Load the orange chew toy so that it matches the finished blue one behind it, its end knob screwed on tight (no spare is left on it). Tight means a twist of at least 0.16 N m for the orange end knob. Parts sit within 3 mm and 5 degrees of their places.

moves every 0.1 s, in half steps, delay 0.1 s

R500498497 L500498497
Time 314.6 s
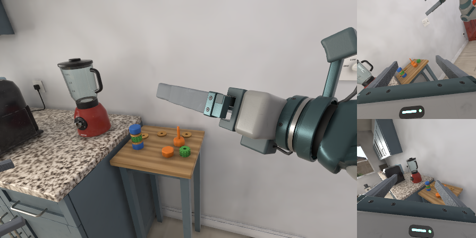C527 R506532330439507579574540554128e602590287 L415573316576507564556542429128e339648284

R500494497 L500494497
R500482497e499486501 L500482497e503486500
R500466497e500470500 L500464497e503470500
R500446497e499452501 L500446497e501450501
R502434496e497442503 L500434497e498436504
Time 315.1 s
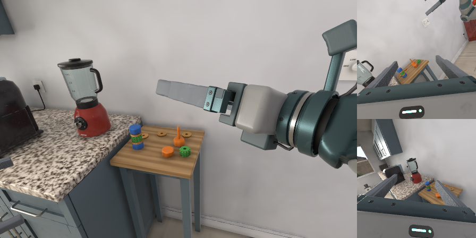C527 R506530330439507579574540554128e602588287 L415570316576507564556542429128e339645284

R500434497e497442503 L500434497e498438504
R500438497e497444503 L500438497e500442503
R500444497e499448501 L500444497e503450500
R500442497e500448500 L501444499e503448500
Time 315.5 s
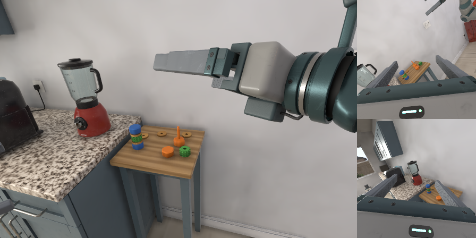C527 R506520330439507579574540554128e602578287 L415560316576507564556542429128e339635285

R500444497e500450500 L501444499e503450500
R500446497e500450500 L500446497e503452500
R500454497e503458500 L500454497e504460496
R500470497e504472499 L500470497e506476495
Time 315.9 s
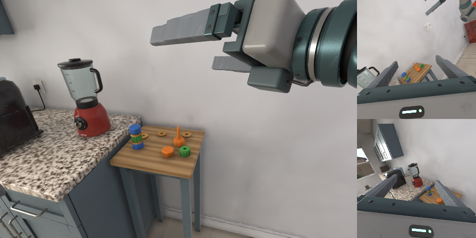C527 R506511330439507579574540554128e602569287 L415551316576507564556542429128e339626285

hold
hold
hold
hold
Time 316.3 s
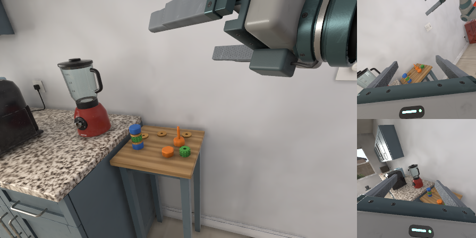C527 R506507330439507579574540554128e603565286 L415548316576507564556542429128e340623284

R500496497
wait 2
B503495501
B508488503
B513481506
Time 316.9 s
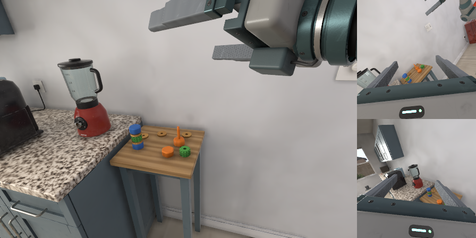C527 R506507330439507579574539554128e603565287 L415548316576507564556542429128e340623285

B517474507
B521467509
B524462511
B528457512
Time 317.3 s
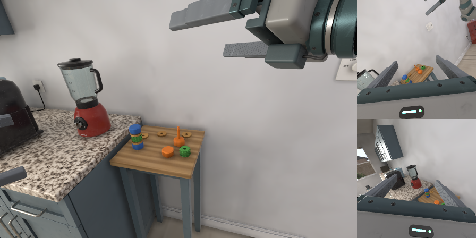C527 R514507339437507577573540556128e612565297 L423548322575507566558542430128e349623289

B531452513
L503498500 B534448515
B536445516
B537444516
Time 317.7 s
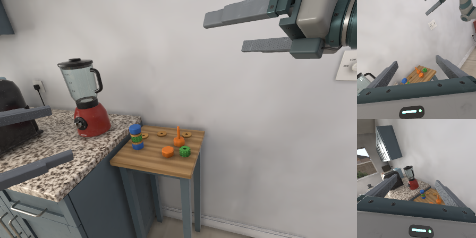C527 R529507354434507575571540559128e629565316 L439548333572507569560542432128e366623297

B538443516
B538442516
B537443516
B536445515
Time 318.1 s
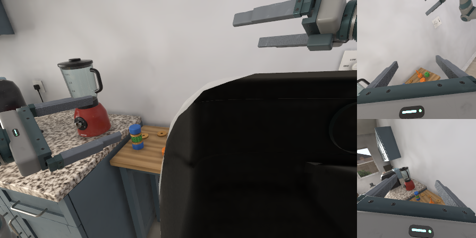C527 R547507373430507571568540562128e648565341 L458548349569507572564542435128e387623309

B535447515
B532450514
B529455513
B526460511
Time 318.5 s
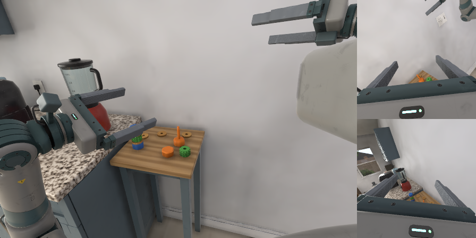C527 R561507390427507568565540565128e664565364 L473548362566507575566542438128e405623320

B523465509
B518472508
B514479506
B509485504
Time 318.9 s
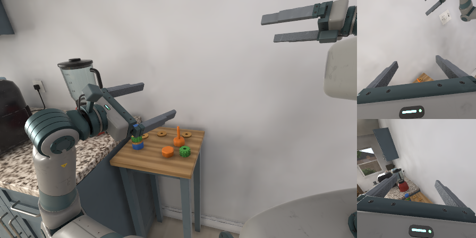C527 R572507405425507566563540567128e675565380 L485548374563507577568542440128e417623328

B505492502
hold
hold
hold
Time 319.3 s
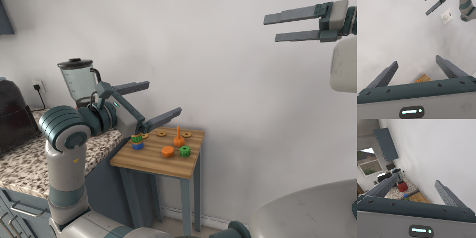C527 R575507408424507565562540568128e678565384 L488548376562507578569542441128e420623330

hold
hold
hold
hold
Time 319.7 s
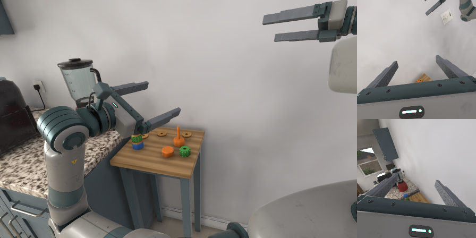C527 R574507408425507565562540568128e677565384 L487548376562507578569542441128e420623330

R499502499500500500497
R490518507500498497500
R478540518499496493496
R462570530499494487500
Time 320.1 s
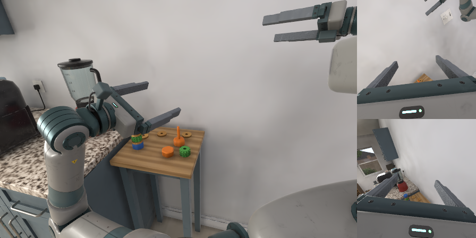C527 R574508408424507565562539568125e677566384 L487548376562507578569542441128e420623330

R448594541499492482495
R439612549499490479500
R436620552499490479495
R436622552499490479500
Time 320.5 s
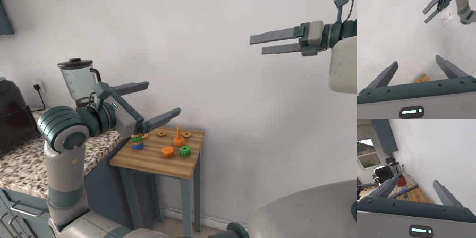C527 R566521415423515562563534570116e674573387 L487548376562507578569542441128e420623330

R436622552499490479495
R435622551501488477500
R436622552501488477495e467554515
R436622552501488477500e469550513
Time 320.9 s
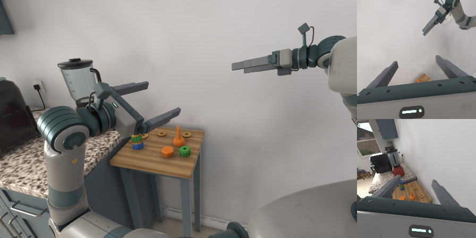C527 R556542424422524557562527574106e669583390 L487548376562507578569542441128e420623330

R436622552499488479495
R438622553499488479500
R438622553501488477495
R438622553501486477500
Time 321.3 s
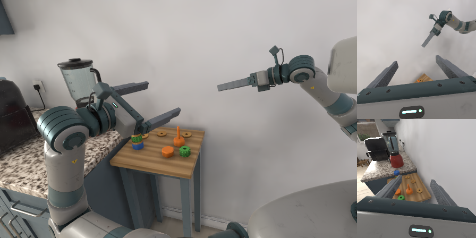C527 R545562433421534551559519578096e664591392 L487548376562507578569542441128e420623330

R436622552501486477495
R436622552501486477500
R438622553502486479495
R439622552502486479500
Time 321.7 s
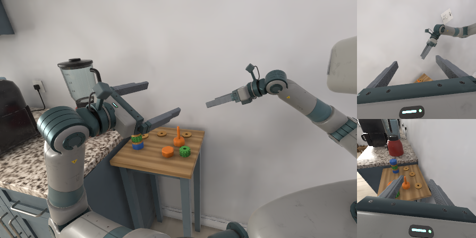C527 R534582442423544545555511583086e655598395 L487548376562507578569542441128e420622330

R439620552502486479495
R441618551502486479500
R443612548501486480500
R454590541502490484500
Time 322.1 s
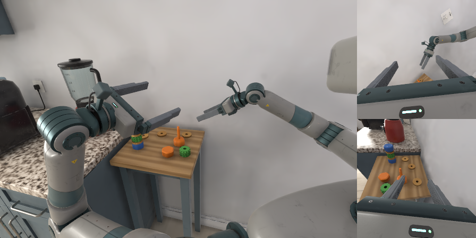C527 R523603451425554539549504587076e645604397 L487548376562507578569542441128e420622330

R467568529500492489500
R483538516502496493500
R493516507502498496497
R499504501501500499497
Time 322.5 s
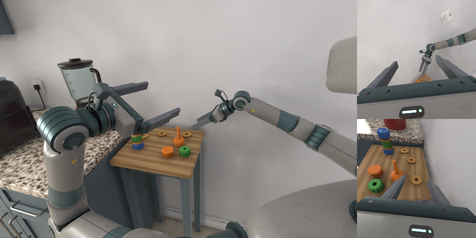C527 R517616457427559535544501590076e637606398 L487548376562507578569542441128e420622330

hold
R501498499
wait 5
R504496496
R504494496
hold
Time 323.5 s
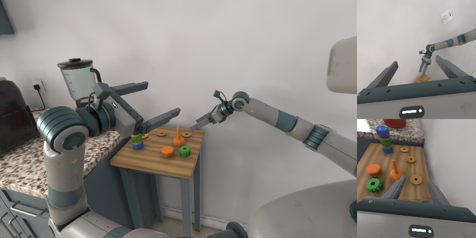C527 R516617457428559535544500590073e637606398 L487548376562507578569542441128e420622330

hold
hold
R491512505
R480526511
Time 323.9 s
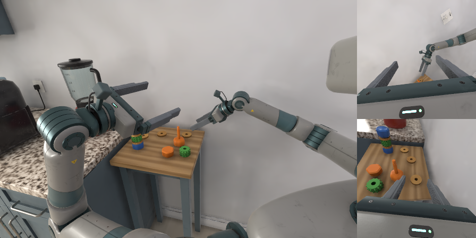C527 R517616457428559535544500590073e637606398 L487548376562507578569542441128e420622330

R468542516
R463550519
R461554520
R461554520
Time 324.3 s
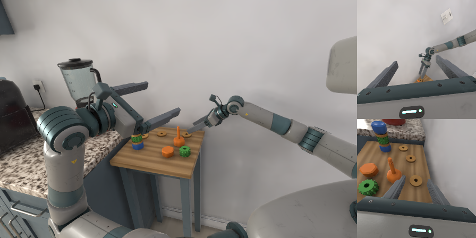C527 R511623460428560535543500590073e632609398 L487548376562507578569542441128e420622330

R466548519
R470540515
R481526509
hold
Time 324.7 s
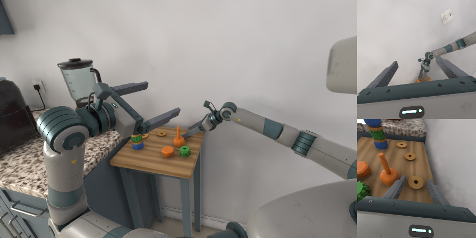C527 R505631463428560535543500590073e626612398 L487548376562507578569542441128e420622330

hold
hold
hold
R501498499500500500460
R501498499500500500460
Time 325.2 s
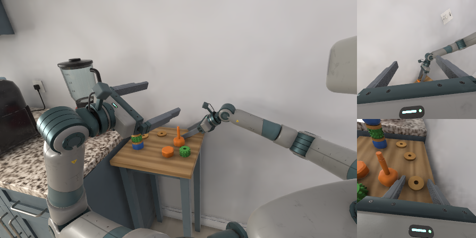C527 R504632463428559535544500590073e624613398 L487548376562507578569542441128e420622330

R503496497500500500460
R503496497500500500490
R503484497500500500490
R504464499500500500490
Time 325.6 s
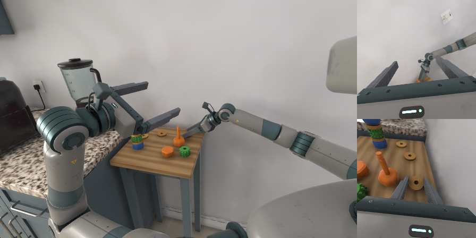C527 R504632463428560535544500590051e624613398 L487548376562507578569542441128e420622330

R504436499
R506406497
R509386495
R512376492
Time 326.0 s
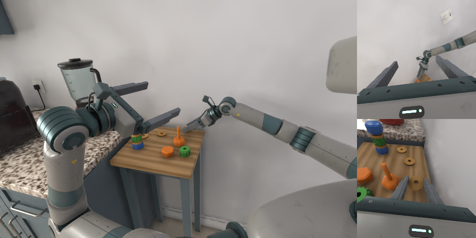C527 R505624463428560535544500590051e624608399 L487548376562507578569542441128e420622330

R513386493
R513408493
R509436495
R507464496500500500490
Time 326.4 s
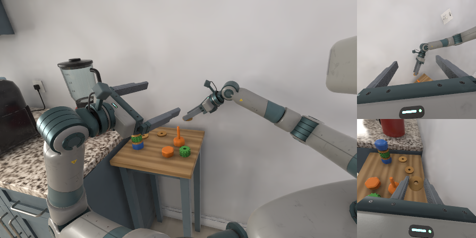C527 R507605462428560535544500590050e624598401 L487548376562507578569542441128e420622330

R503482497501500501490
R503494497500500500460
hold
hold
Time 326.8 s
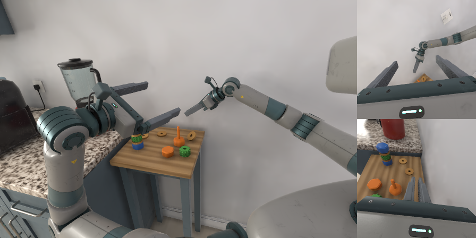C527 R507602462428560535544500590000e624595402 L487548376562507578569542441128e420622330

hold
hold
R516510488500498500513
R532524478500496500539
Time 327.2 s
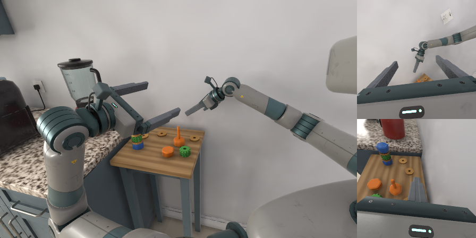C527 R507602462428560535544500590000e624595402 L487548376562507578569542441128e420622330

R552546465500494500500
R566558454501492501533
R575568448500490503500
R574568447499490501511
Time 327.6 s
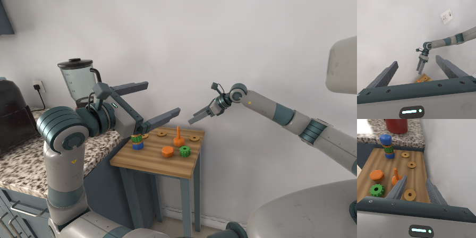C527 R515609457427560533541499591063e633601400 L487548376562507578569542441128e420622330

R564558454499490501500
R549544465
R530526477
hold
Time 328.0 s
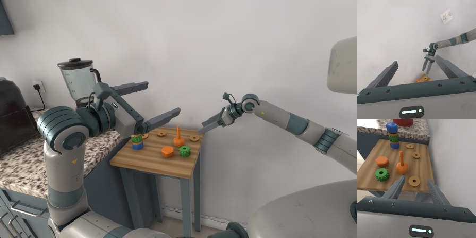C527 R525619450425559530537500593075e646609395 L487548376562507578569542441128e420623330

R506504495500498500500
R503500497
hold
hold
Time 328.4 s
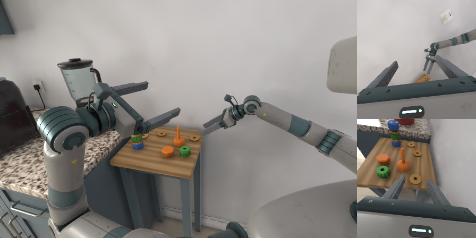C527 R526620449425559529536500593075e648610394 L487548376562507578569542441128e420623330

R487514504
R473530509
R457546513
R450552514
R452550513
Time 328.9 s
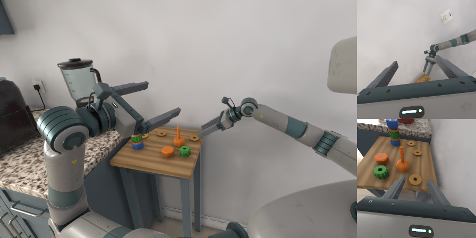C527 R522624451425559529536500593075e645612395 L487548376562507578569542441128e420622330

R459544512
R474528508
hold
hold
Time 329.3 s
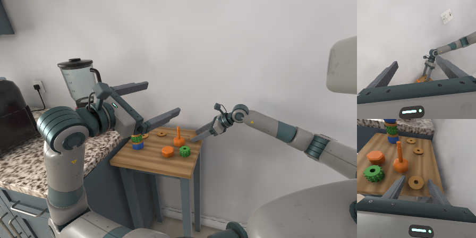C527 R515632453425559528535500593075e638616395 L487548376562507578569542441128e420622330

R501500499
hold
hold
R501498499500500500460
R501498499500500500460
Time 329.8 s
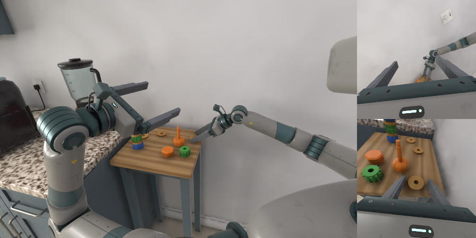C527 R515632453425559529536500593075e637616395 L487548376562507578569542441128e420622330

R501498499500500500460
R501498499500500500490
R501486499500500500490
R501464499500500500490
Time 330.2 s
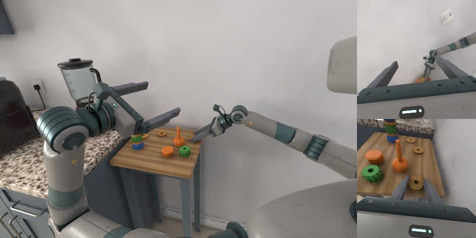C527 R514633453425559529536500593051e637616395 L487548376562507578569542441128e420622330

R500434497500500500490
R500406497
R496386498
R493378498
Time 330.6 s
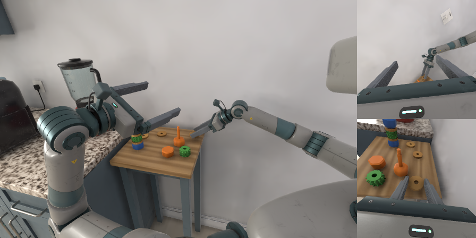C527 R514624453425559529536500593051e637612396 L487548376562507578569542441128e420622330

R493388498
R493408498
R496436498
hold
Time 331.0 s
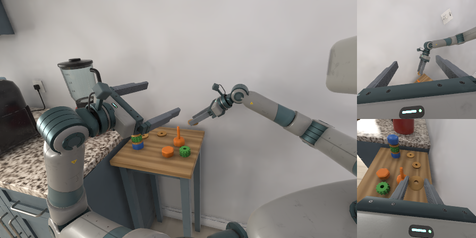C527 R513606453425560529536500593051e633601400 L487548376562507578569542441128e420623330

hold
R501492499
hold
hold
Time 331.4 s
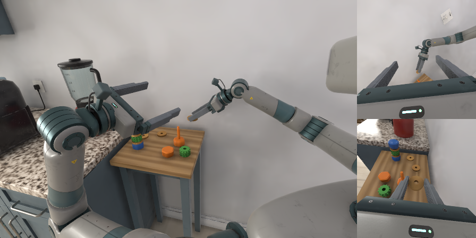C527 R512602453425559529536500593051e632598400 L487548376562507578569542441128e420623330

R481500485
R455504473
R426506457
R411508449
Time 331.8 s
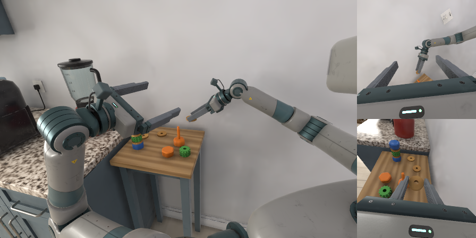C527 R510602452425559528536500593051e631598401 L487548376562507578569542441128e420622330

R419506452
R440506463
R465514478
R485526487
